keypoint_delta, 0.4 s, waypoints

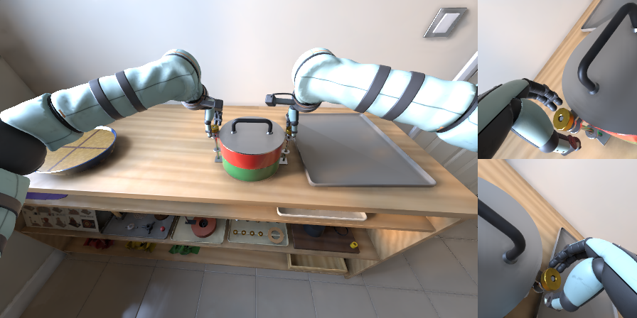R 150 276 416, 0 100 0, 25 0 97, 34, tips 3 16 103, 21 62 105, 6 65 105. L -81 277 431, 0 100 0, -25 0 -97, 51, tips 12 -7 105, 20 -71 105, 6 -71 105. Base. Head 4 29. Camera 413, -1 69 72, 100 2 0

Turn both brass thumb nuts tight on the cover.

R500500500497500484504500515t509491501i499510500m500505500 L500500500502500504499500495t501499500i500499500m500500500 B500500500 E500501
